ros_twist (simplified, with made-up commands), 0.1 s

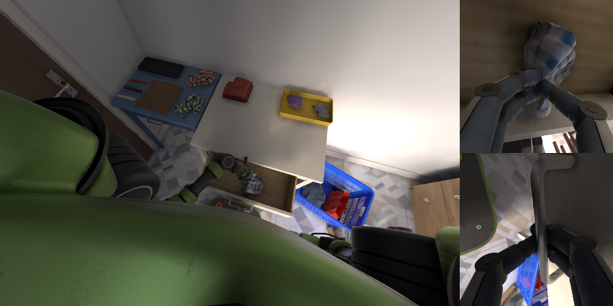R 155 -27 679, 62 0 -79, 79 1 62, 0, tips 0 2 142, 12 2 146, -12 3 145. L 309 -10 763, 0 -25 -97, 2 -97 25, 0, tips 0 9 145, 12 -3 146, -12 0 147. Base. Camera 88 18 1610, 37 12 -92, 31 -95 0

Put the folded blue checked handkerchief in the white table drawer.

right_twist: {linear: {x: 0.000, y: 0.000, z: 0.000}, angular: {x: 0.00, y: 0.00, z: 0.00}}
right_gripper: {position: 0.000}
right_thumb: {thumb_x: 0.000, thumb_y: 0.000, thumb_z: 0.000}
right_index: {index_x: 0.000, index_y: 0.000, index_z: 0.000}
right_middle: {middle_x: 0.000, middle_y: 0.000, middle_z: 0.000}
left_twist: {linear: {x: -0.003, y: 0.065, z: -0.057}, angular: {x: -0.18, y: -0.01, z: 0.00}}
left_gripper: {position: 0.001}
left_thumb: {thumb_x: 0.000, thumb_y: 0.000, thumb_z: 0.000}
left_index: {index_x: 0.000, index_y: 0.000, index_z: 0.000}
left_middle: {middle_x: 0.000, middle_y: 0.000, middle_z: 0.000}
cmd_vel: {linear: {x: 0.000, y: 0.000}, angular: {z: 0.00}}
